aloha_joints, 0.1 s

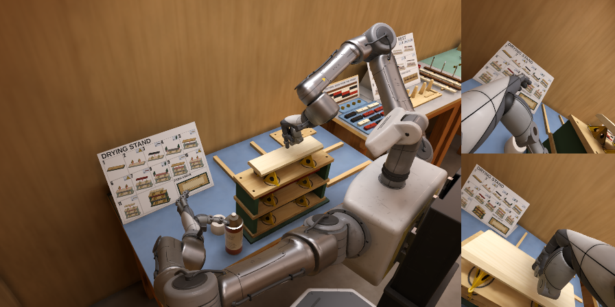R joints 129 53 -89 125 -88 84 -70, 431 -48 339, 3 1 -100, 98 -21 2, 0, tips 22 47 87, 18 52 135, 7 47 81, -11 44 72. L joints 72 103 -100 119 -125 -28 -71, 494 277 222, 13 -96 -24, -99 -12 -5, 104, tips 6 39 115, 24 -142 112, 7 -143 112, -12 -143 109. Torso joints 592. Base. Camera -141 785 1085, 57 -54 -62, -70 -72 -1
[1.257, 1.797, -1.754, 2.076, -2.182, -0.497, -1.243, 1.00, 0.006, 0.039, 0.115, 0.024, -0.142, 0.112, 0.007, -0.143, 0.112, -0.012, -0.143, 0.109, 2.256, 0.923, -1.552, 2.186, -1.537, 1.468, -1.223, 0.00, 0.022, 0.047, 0.087, 0.018, 0.052, 0.135, 0.007, 0.047, 0.081, -0.011, 0.044, 0.072, 0.592, 0.000, 0.000, 0.000]

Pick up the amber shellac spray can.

[1.151, 1.808, -1.701, 2.109, -2.250, -0.668, -1.120, 1.00, 0.006, 0.039, 0.115, 0.024, -0.142, 0.112, 0.007, -0.143, 0.112, -0.012, -0.143, 0.109, 2.256, 0.923, -1.552, 2.185, -1.538, 1.468, -1.222, 0.00, 0.022, 0.048, 0.087, 0.018, 0.052, 0.135, 0.007, 0.047, 0.081, -0.011, 0.044, 0.071, 0.592, 0.000, 0.000, 0.000]
